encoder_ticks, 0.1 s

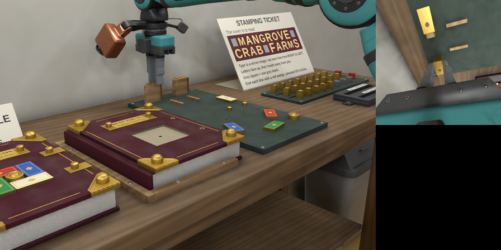R joints 1 30 67 0 84 -89, 948 -10 61, 0 0 -100, -100 2 0, 22. Base. Camera 78 704 315, 68 -65 -32, -69 -72 -1
2055,2384,2805,2046,2998,1031,22,0,0,2048

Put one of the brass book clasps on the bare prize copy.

2055,2384,2803,2046,3001,1031,17,0,0,2048
